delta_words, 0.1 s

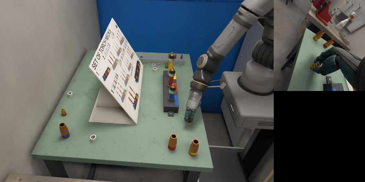R 208 602 553, 0 100 0, -57 0 -82, 8, tips 12 27 105, 20 48 106, 5 49 105. Base. Camera 627, 0 64 77, 100 0 0

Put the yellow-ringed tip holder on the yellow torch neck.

R left 1 up 16 away 1 close 8t501504499i499497499m500499499 B500500500
